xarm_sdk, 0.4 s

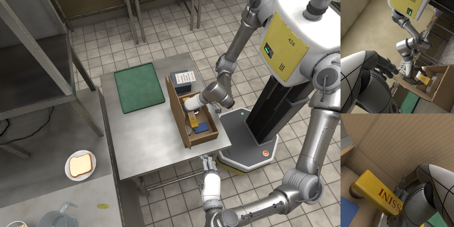R 508 -24 116, -3 -20 -98, 99 -12 0, 34, tips 14 24 134, 25 74 135, 6 75 135, -12 74 132. L 599 323 276, 10 -67 -74, 48 68 -55, 92, tips 10 3 134, 25 -106 135, 6 -106 135, -11 -106 131. Base. Camera 759 502 1190, -12 -46 -88, -94 34 -5
right.set_servo_cartesian([508.3, -23.6, 115.8, -179.9, 11.8, 83.2])
right.set_gripper_position(282)
right.move_thumb(14.2, 24.0, 134.1)
right.move_index(24.5, 74.4, 135.0)
right.move_middle(6.3, 74.9, 135.4)
right.move_ring(-11.7, 74.5, 131.5)
left.set_servo_cartesian([599.2, 323.0, 276.3, -143.1, 22.9, 160.7])
left.set_gripper_position(758)
left.move_thumb(9.8, 3.1, 133.9)
left.move_index(24.7, -105.5, 135.5)
left.move_middle(6.5, -105.6, 135.3)
left.move_ring(-11.3, -106.2, 131.3)
base.move(0.0, 0.0, 0.0)

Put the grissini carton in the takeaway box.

right.set_servo_cartesian([509.0, -25.3, 106.0, -179.9, 11.9, 83.3])
right.set_gripper_position(163)
right.move_thumb(13.2, 44.0, 129.1)
right.move_index(23.6, 63.5, 132.3)
right.move_middle(6.7, 69.4, 133.2)
right.move_ring(-11.6, 71.1, 130.8)
left.set_servo_cartesian([599.2, 322.9, 276.3, -143.2, 22.8, 160.7])
left.set_gripper_position(756)
left.move_thumb(10.0, 3.1, 133.9)
left.move_middle(6.5, -105.4, 135.3)
left.move_ring(-11.3, -106.1, 131.3)
